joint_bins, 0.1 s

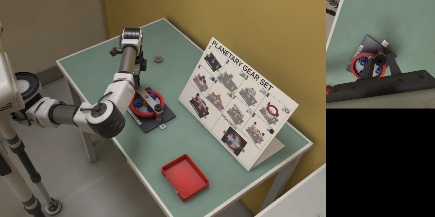R joints 59 109 -78 117 -68 92 -88, 653 22 954, 0 0 -100, 54 84 0, 38. Torso joints 551. Base. Camera 311 -909 1932, 29 59 -76, 90 -44 0

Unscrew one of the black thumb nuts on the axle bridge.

128 130 127 128 130 127 168 87 127 128 128 128
